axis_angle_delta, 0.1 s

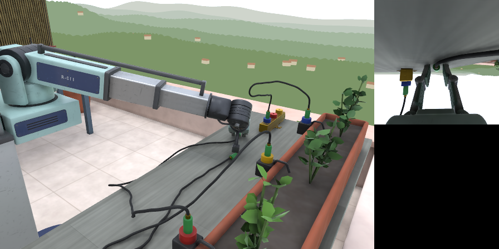R 544 -568 19, 69 33 -64, -43 90 0, 28. Base. Camera -373 -1021 477, 73 56 -39, 61 -79 1

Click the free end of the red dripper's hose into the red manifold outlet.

position: 0.0 0.0 0.0; rotation: -0.14 0.99 0.09 0.1; gripper: 0.0
base: 0.0 0.0 0.0
